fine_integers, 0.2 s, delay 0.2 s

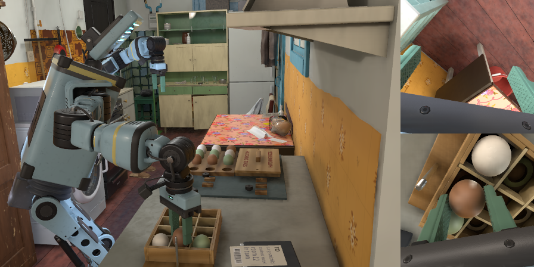R 145 -796 66, -1 1 -100, -21 98 1, 42. L 430 168 295, 0 0 -100, 0 100 0, 110. Base. Camera -148 -1580 540, 40 88 -25, 91 -42 -3
14464,-79618,6550,3365,-31177,-130,4192,43022,16806,29495,-15,-31414,10,11000,0,0,0

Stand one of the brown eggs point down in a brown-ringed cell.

14405,-79605,5912,3379,-31257,-23,5392,42996,16823,29521,-13,-31414,12,11000,0,-3,-1
